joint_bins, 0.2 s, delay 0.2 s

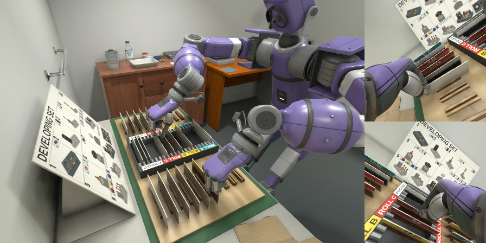R joints 124 17 -103 84 53 -67 81, 649 -1 948, 11 -1 -99, 99 -4 11, 1, tips 15 35 124, 16 59 126, 6 43 68, -10 40 62. L joints 108 60 -82 102 57 -63 49, 589 260 924, 0 0 -100, -100 0 0, 0, tips 15 -41 124, 17 -52 126, 6 -44 69, -10 -41 61. Torso joints 395. Base. Camera 824 536 1348, -38 -76 -52, -90 44 0

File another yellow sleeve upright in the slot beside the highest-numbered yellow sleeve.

132 138 130 142 131 137 107 7 128 128 128 128 128 128 128 128 129 128 128 128 138 127 135 127 138 115 122 0 128 128 128 128 128 128 128 128 126 128 127 127 128 128 128 128
